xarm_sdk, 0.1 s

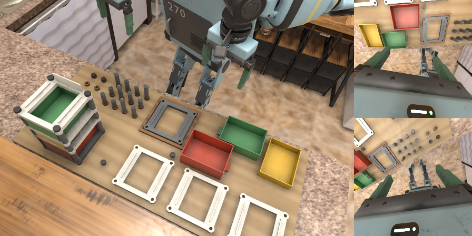R 432 -10 357, 0 0 -100, 0 -100 0, 110. L 373 352 355, 0 0 -100, 0 -100 0, 110. Base. Camera 829 561 845, -44 -34 -83, -66 75 5
right.set_servo_cartesian([432.4, -9.8, 356.9, -180.0, 0.0, 0.0])
right.set_gripper_position(850)
left.set_servo_cartesian([372.5, 352.4, 355.5, 180.0, 0.0, 0.0])
left.set_gripper_position(850)
base.move(0.0, 0.0, 0.0)

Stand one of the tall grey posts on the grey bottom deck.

right.set_servo_cartesian([432.0, -9.9, 357.5, -180.0, 0.0, 0.0])
left.set_servo_cartesian([372.1, 352.2, 356.1, 180.0, -0.1, 0.0])
base.move(4.3, -1.1, 0.7)
